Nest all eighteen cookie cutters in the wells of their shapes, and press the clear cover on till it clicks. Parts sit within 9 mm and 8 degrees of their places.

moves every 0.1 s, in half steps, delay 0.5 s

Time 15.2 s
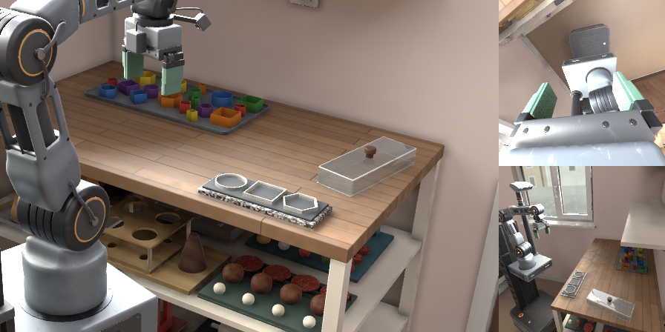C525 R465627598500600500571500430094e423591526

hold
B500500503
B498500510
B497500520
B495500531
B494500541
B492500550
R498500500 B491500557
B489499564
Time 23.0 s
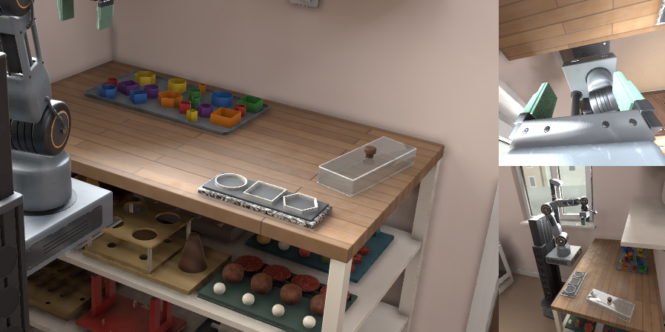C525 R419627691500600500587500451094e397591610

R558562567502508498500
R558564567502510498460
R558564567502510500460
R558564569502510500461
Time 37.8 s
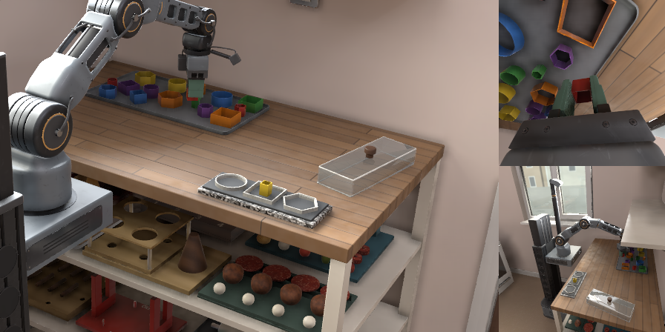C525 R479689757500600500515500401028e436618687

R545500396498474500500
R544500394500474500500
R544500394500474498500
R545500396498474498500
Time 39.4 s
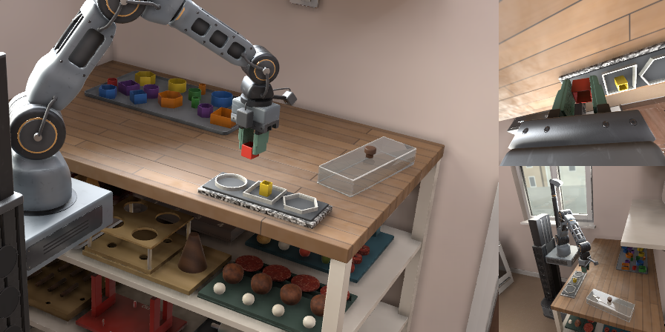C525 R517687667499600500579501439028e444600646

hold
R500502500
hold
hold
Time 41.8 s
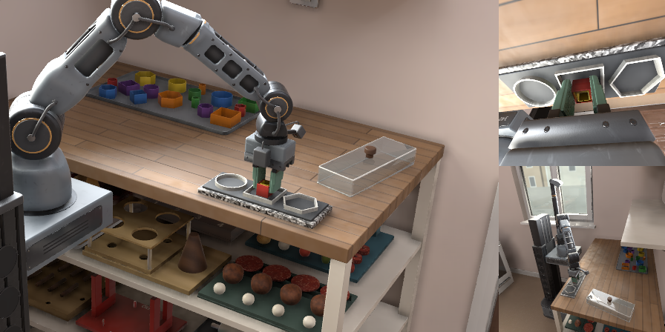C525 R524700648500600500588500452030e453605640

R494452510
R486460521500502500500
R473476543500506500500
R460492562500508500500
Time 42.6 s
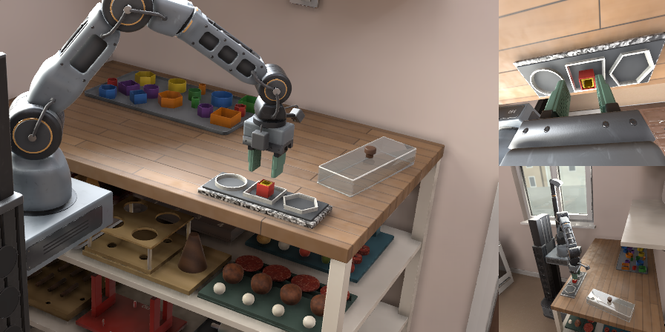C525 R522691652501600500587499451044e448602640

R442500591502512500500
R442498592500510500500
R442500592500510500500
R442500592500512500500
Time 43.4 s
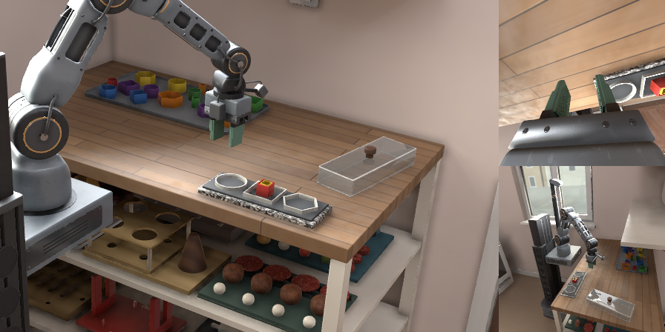C525 R499690689500600499578499438044e436597652

R444500592500512502500
R444500590502512502500
R442500591502512500500
R442500591500512500500
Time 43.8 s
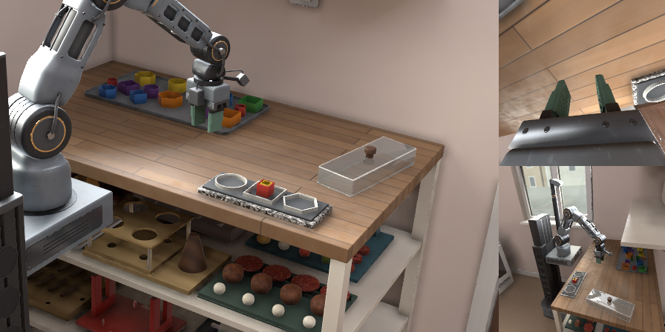C525 R487690708500600500573500431044e432597659

R442500592500510500500
R442500592502510500500
R442500591502512502500
R444500592500512502500
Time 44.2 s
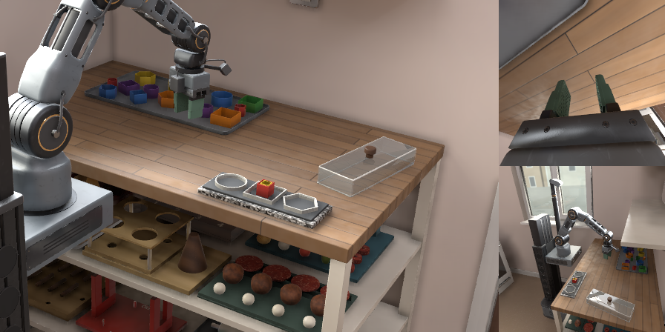C525 R474690728500600500566500425044e430600668

R444502592500510500500
R442502592502510500500
R442502592502512500500
R444504590500512500500
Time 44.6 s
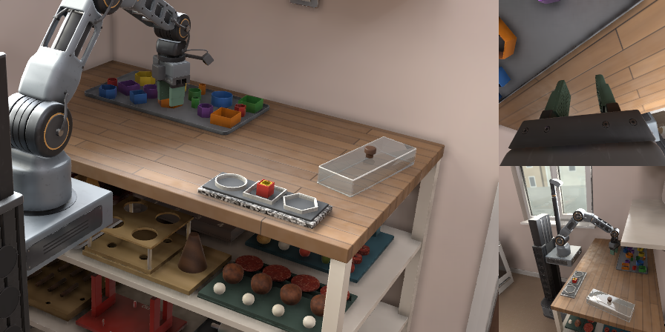C525 R462690748501600500560499420044e427605678

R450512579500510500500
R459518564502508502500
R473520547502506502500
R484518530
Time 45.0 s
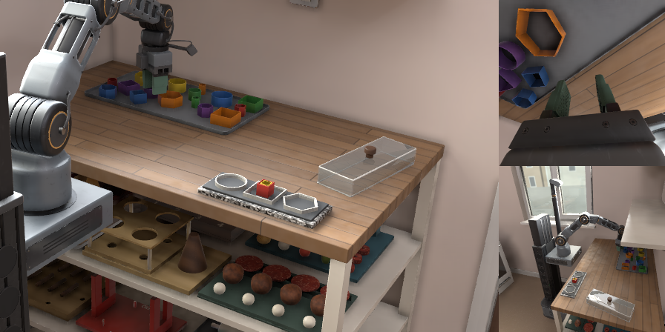C525 R450690767500600500553500415044e423614690

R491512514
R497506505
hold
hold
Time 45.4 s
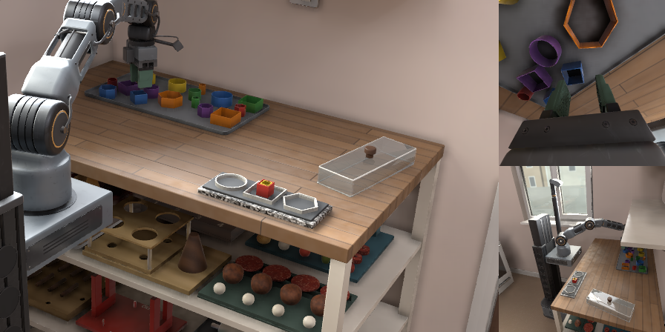C525 R440693783500600500547500412044e420629701

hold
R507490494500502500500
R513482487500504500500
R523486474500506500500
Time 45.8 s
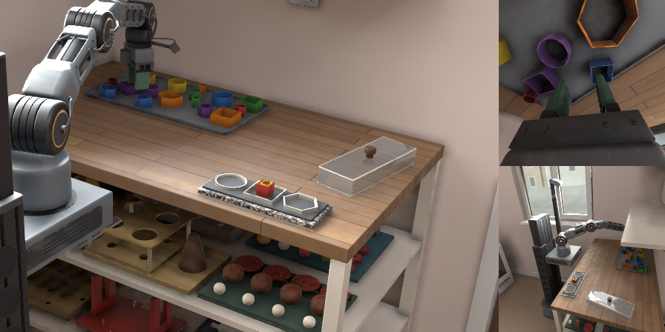C525 R438695786500600500546500411044e419635704

R526496470
R523508474500504500500
R515514484
R507512492
hold
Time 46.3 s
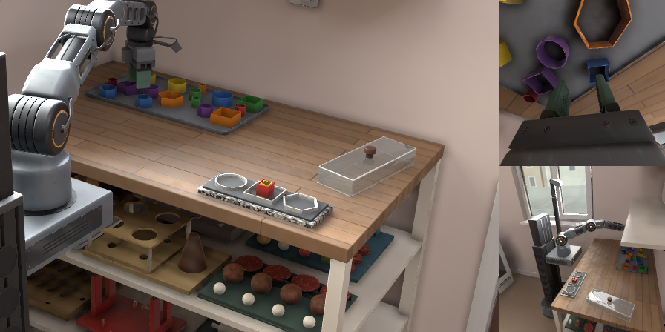C525 R439693785500600500545500411044e419633703

R502500500
hold
hold
hold
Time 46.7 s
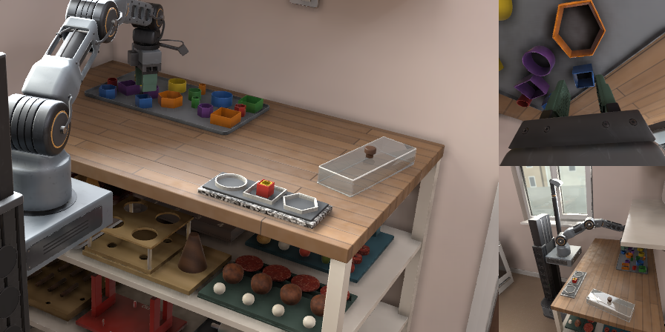C525 R444694780500600500542500409044e421628700

R500512500500502500500
R500526500500504498500
R500536498
R500538498500500500495
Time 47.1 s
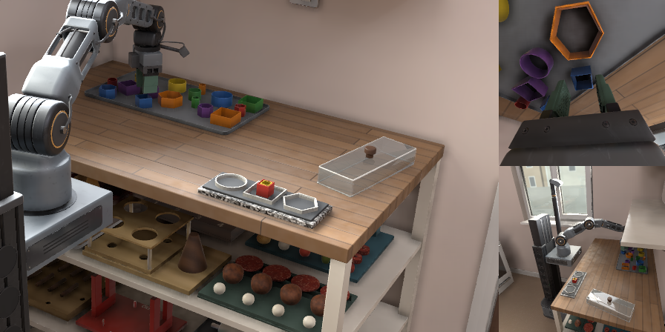C525 R445695779500600500542500409044e422628700

R500528500
R500514500500500500495
R500504500
R500502500500500500495
hold
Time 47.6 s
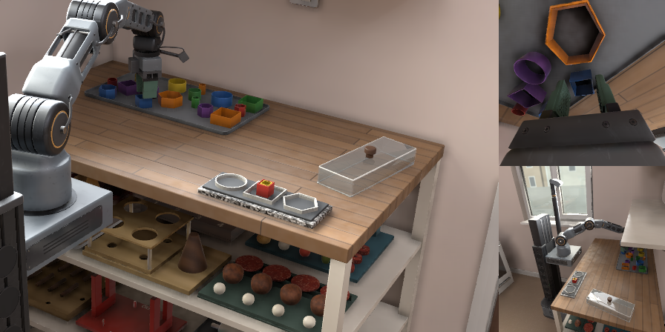C525 R444700779501600500541500409044e422629701

R500500500500500500495
hold
R500500500500500500495
hold
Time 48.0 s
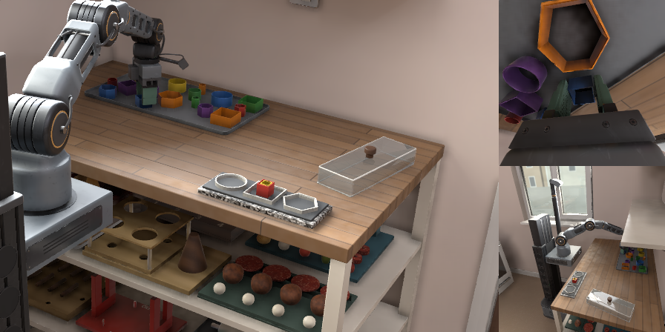C525 R444704779500600500541500409039e422630701

R500500500500500500504
hold
R500496500
R500478500
R502460498
R506450490500498500500
R514450479
R527456457500494500500
R539462436500490500500
R550470419500488500500
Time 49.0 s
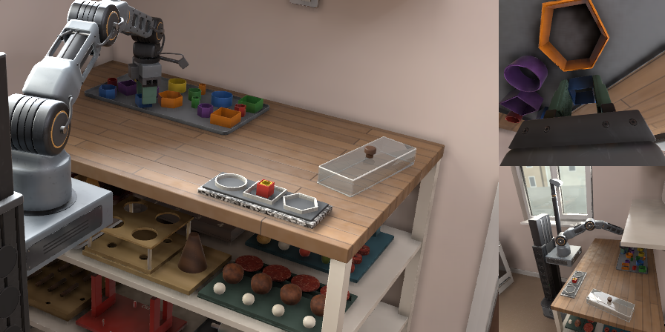C525 R444702779500600500541500409036e422630701

R554478410498488500500
R557488406498488500500
R559496405498486500500
R559498405500486500500
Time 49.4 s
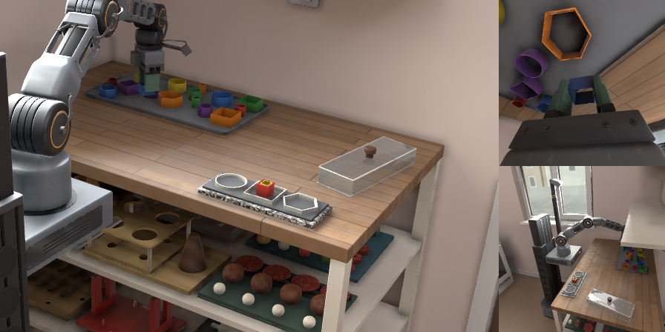C525 R447692774501600500543500410036e422622696

R558498408500488500500
R557500406498488500500
R557500406498486500500
R559500405500486500500
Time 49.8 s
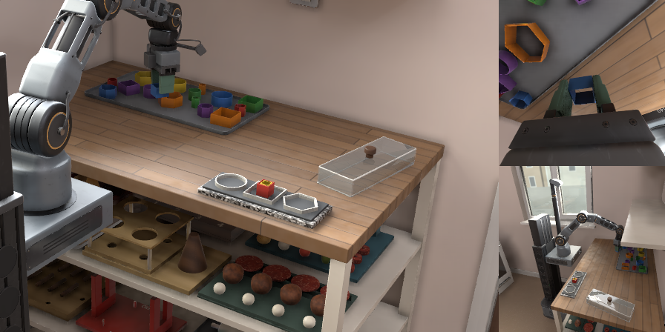C525 R459687756500600500551500414036e425609683

R558500408500486500500
R558500408498486498500
R559498407498488498500
R559498405500488500500
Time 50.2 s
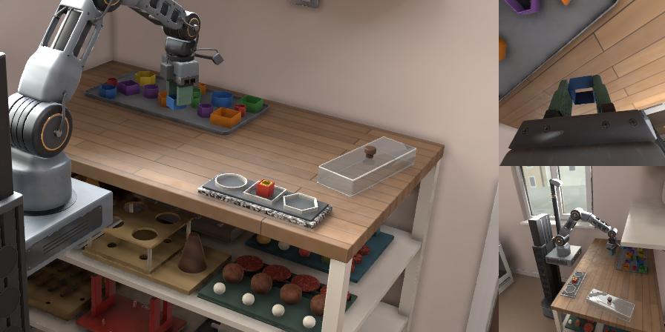C525 R471687736500600500559500419036e428602672

R559500405500486500500
R558502408498486500500
R558500408498486500500
R558498408500488500500
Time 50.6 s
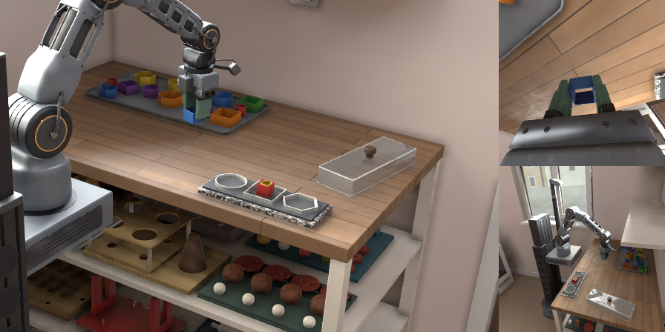C525 R483687716500600500567500426036e431598662

R559498407500488498500
R559500407500486498500
R559500407498486500500
R557500406498486500500
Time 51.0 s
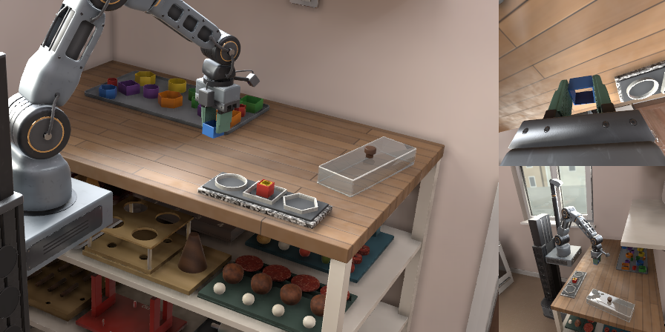C525 R495687695500600500574500433036e434596654

R558502408500488498500
R550504419500488498500
R541510436498490500500
R529514455498494500500
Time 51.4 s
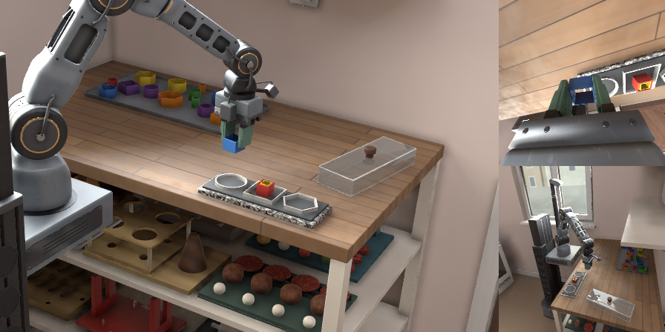C525 R508687675500600501581500441036e438597648

R518516471500496500500
R509510486
R503504497
R500502500
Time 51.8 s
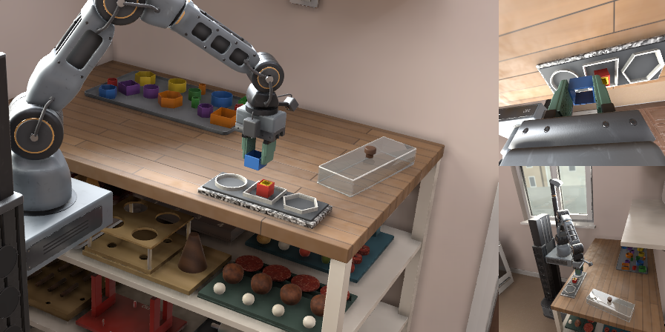C525 R519687656500600501586500449036e445599642

R500502500
hold
hold
hold
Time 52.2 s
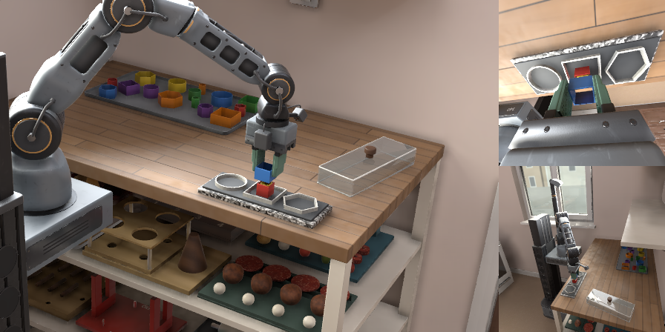C525 R524690649500600500588500452036e449602640

R500506500
R500514500
R500524500
R500530500
R500534500
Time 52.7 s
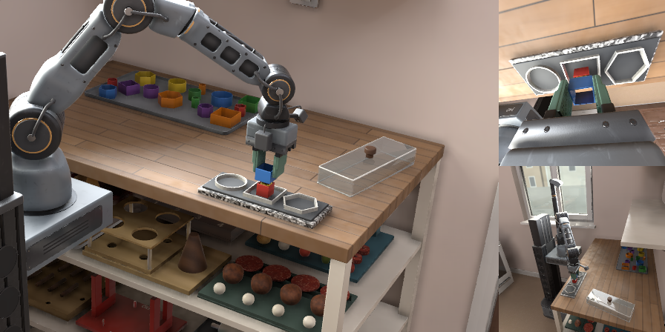C525 R524690649500600500588500452036e449602640

R500532500
R500522500
R500510500500500498500
R500504500
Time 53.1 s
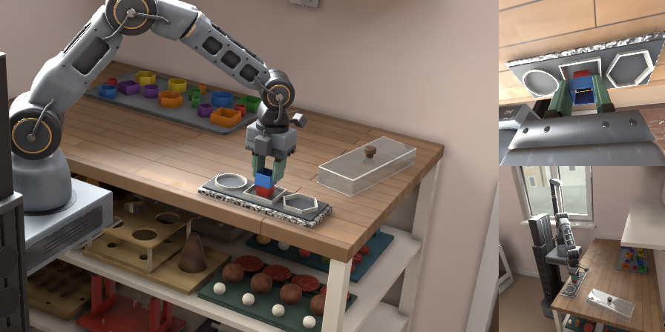C525 R524694649500600500588500452036e450603640

hold
hold
R500502500500500500510
R500502500500500500508
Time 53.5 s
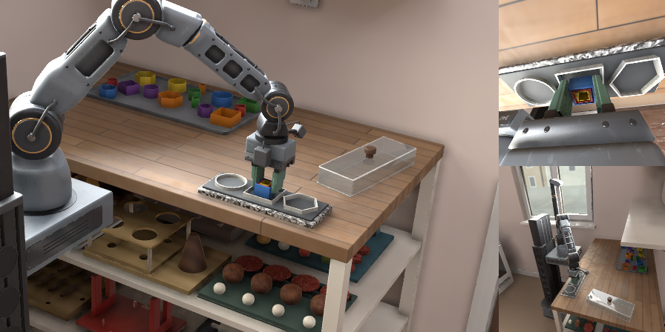C525 R524700649500600500588500452036e453605640

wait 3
R500502500
R500488500
R500468500
R497454505500498500508
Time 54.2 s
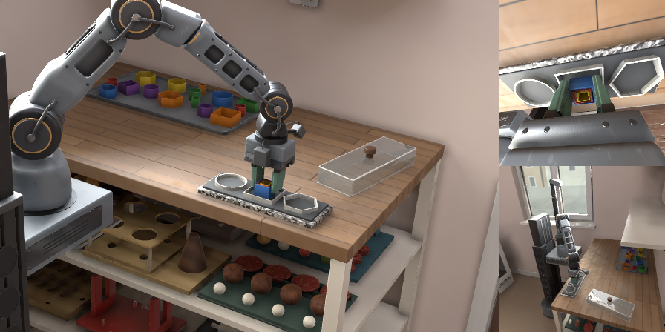C525 R524700649501600500588500452036e453605640

R489454517500496500500
R479466535502492500500
R465484557504488499500
R455496573506484499500
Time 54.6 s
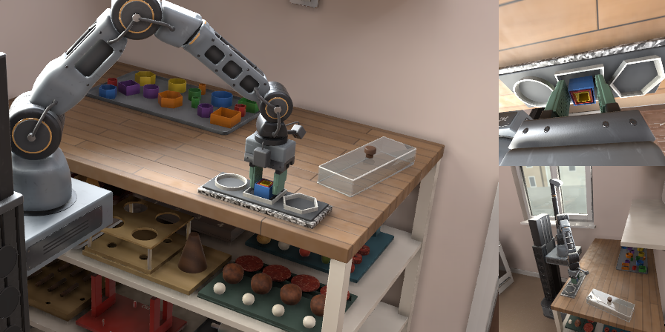C525 R524699648500600500588500452044e453605640

R446500588507482496500
R441500595507480496500
R439500597508478498500
R442500599508478498500
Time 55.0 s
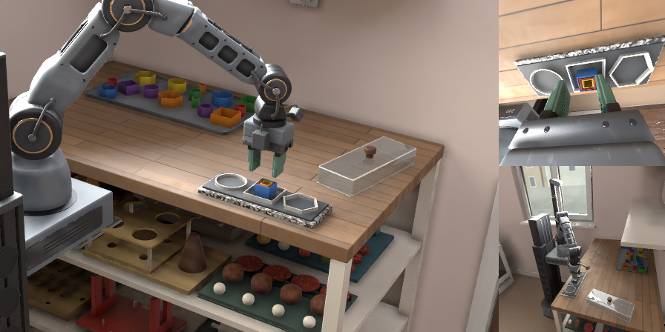C525 R522691652501600501589500455050e448601641

R442500599508478500500
R439500597508480500500
R439500597510480500500
R439500597510478498500
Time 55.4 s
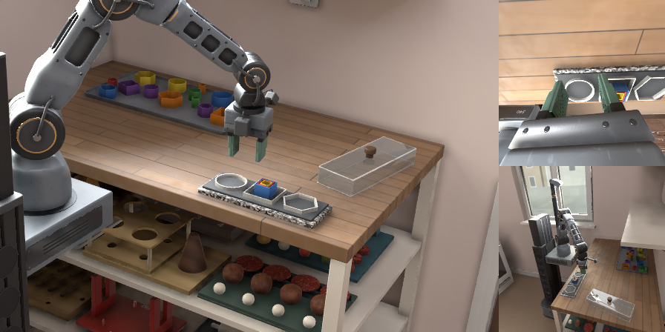C525 R511690670503600505594499467052e440597646

R440500599508478500500
R442498599508478500500
R441500597508480500500
R439500597508480500500
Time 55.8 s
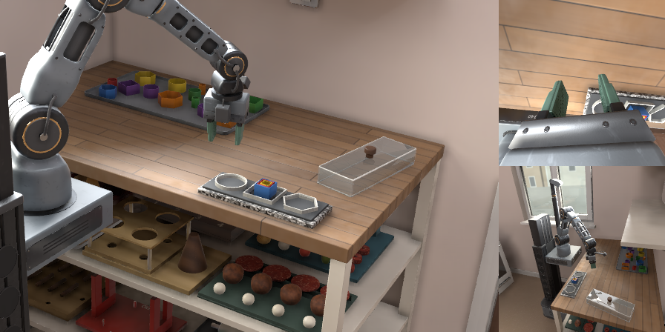C525 R498690691502599511598500482052e434596651

R440500599509478502500
R440500599509478502500
R440500599509478502500
R440500599509480502500
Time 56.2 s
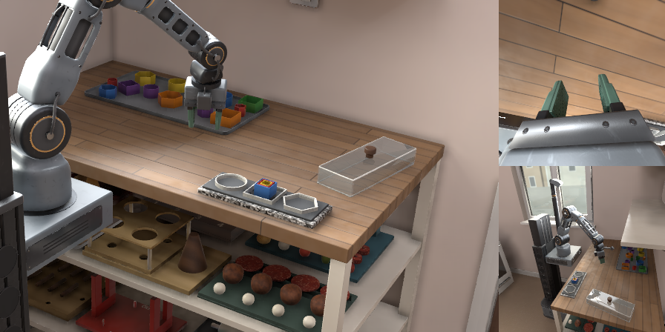C525 R486690712501599517600500498052e431596657

R440500599509480502500
R439500597509478502500
R440500599509478502500
R442500599509478504500
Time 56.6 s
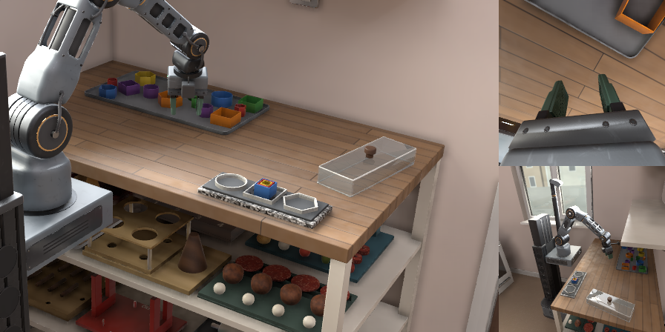C525 R473690733497597522599500514052e428598665

R442500599509478504500
R440500599509480504500
R438500600507480505500
R440500599507478505500
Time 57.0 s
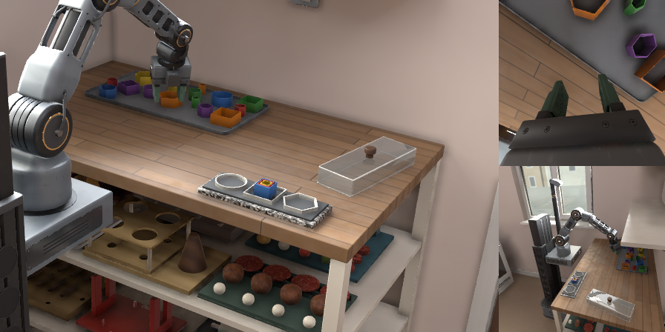C525 R459690754492596527596500529052e426603675

R440500599509478504500
R444502592507480505500
R452508578507484505500
R466514559505488503500
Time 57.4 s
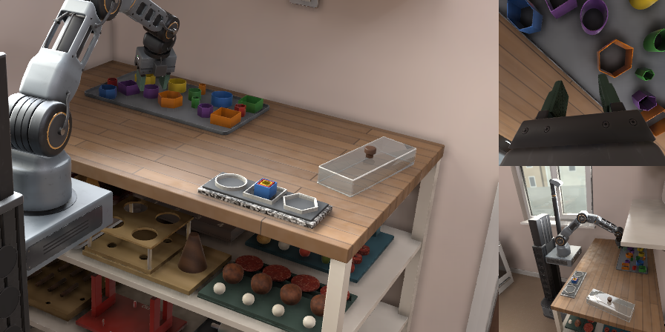C525 R447690775485594531590500544052e424612687

R478516540504492501500
R487514523502496502500
R494508511
R499504504
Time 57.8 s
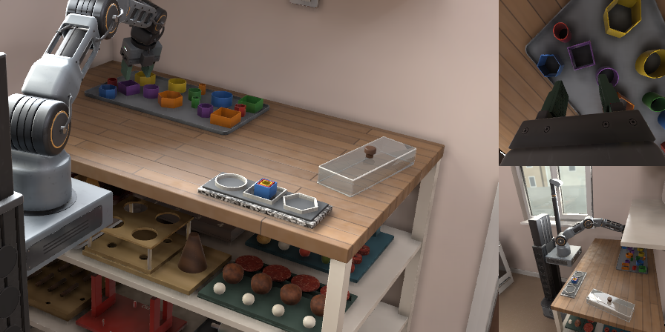C525 R434690795477592532582500557052e422628700

hold
hold
hold
R502510502500498500500
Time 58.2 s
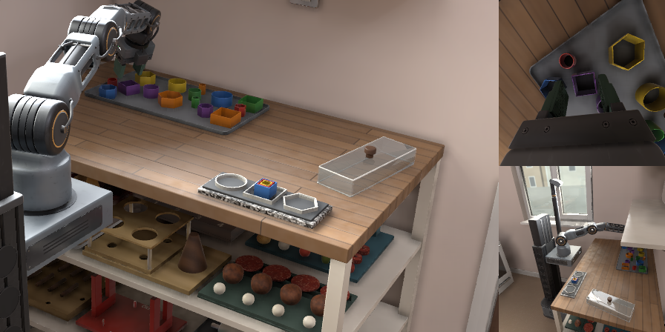C525 R428693805474591532578500563052e420642706

R503524503
R502536502500498500500
R502538500502498500495
R500528500
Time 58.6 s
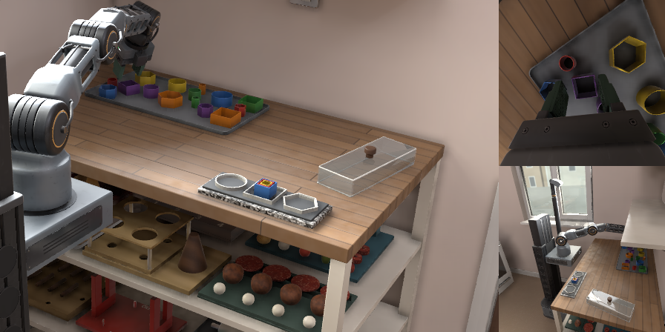C525 R428693805474591533578500563052e420643707

R500516500500500500495
hold
hold
hold
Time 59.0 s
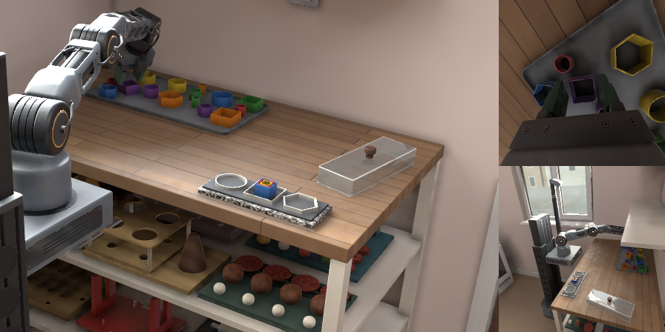C525 R428699806473591533577500564052e421646708

hold
hold
hold
R500500500500500500495
hold
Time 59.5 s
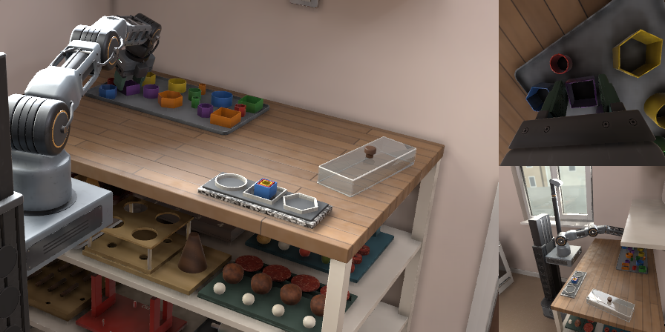C525 R428702806473591533577500564052e421647708

R500500500500500500495
hold
R500500500500500500495
R500488500
R500468500500500500495
R505452495500502500500
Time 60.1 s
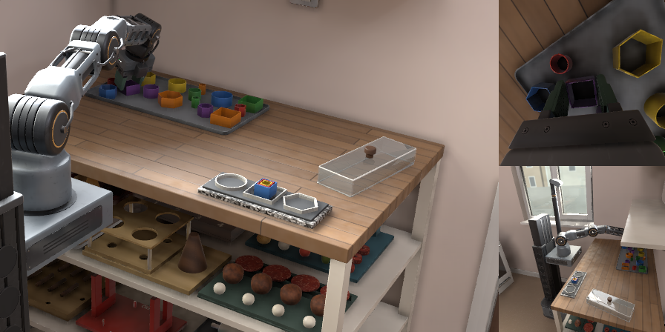C525 R428702806473591533577500564047e421647708

R511450483500504500500
R521452467500508502504
R533458446500512500500
R547464424500516500500
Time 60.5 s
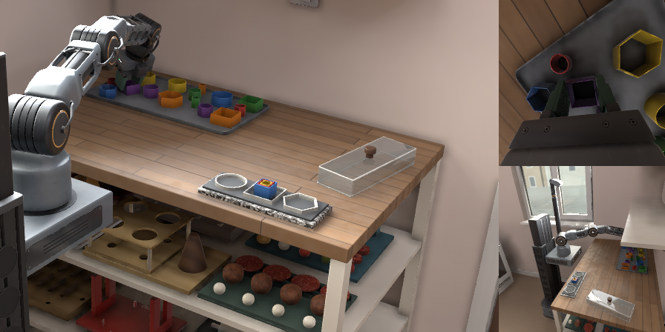C525 R428701806473591533577500564044e421646708

R556472410498518500500
R561482403498520500500
R561494403498522500500
R560500401498522500500
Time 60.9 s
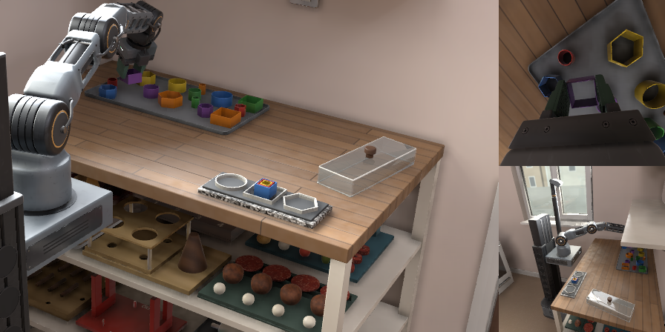C525 R430691802474590534579500562044e421636704

R560502401498520500500
R561502403498520498500
R561502403498522498500
R561500403500522500500
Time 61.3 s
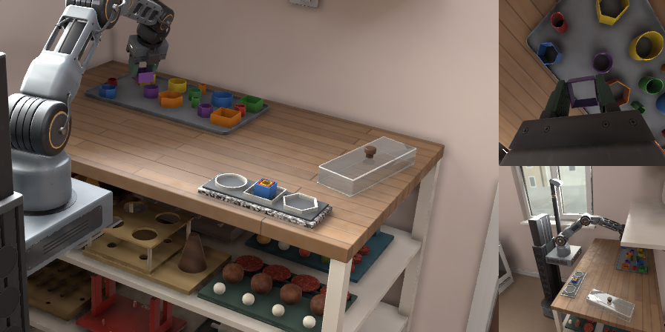C525 R441685784478590537586500551044e424615690

R563500402500522500500
R563502402498522500500
R561502403498522500500
R561500403498520500500
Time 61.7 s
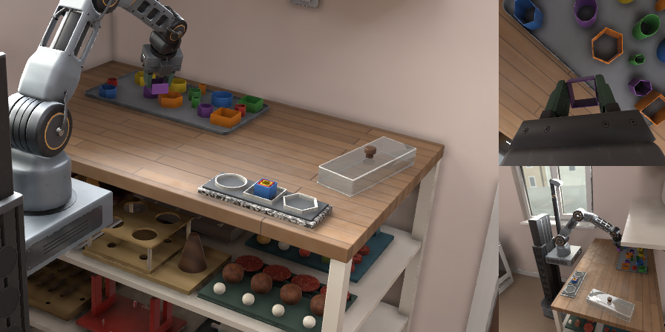C525 R454685764484590540593500536044e426604676

R562500400498520500500
R563502402498522500500
R563502402500522500500
R561500403500522500500
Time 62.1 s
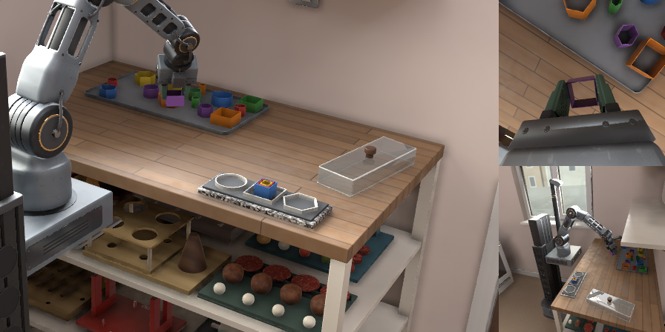C525 R467685743491590542598500521044e427597664

R561500403498522500500
R563502404498522498500
R563502402498522498500
R563500402498522500500
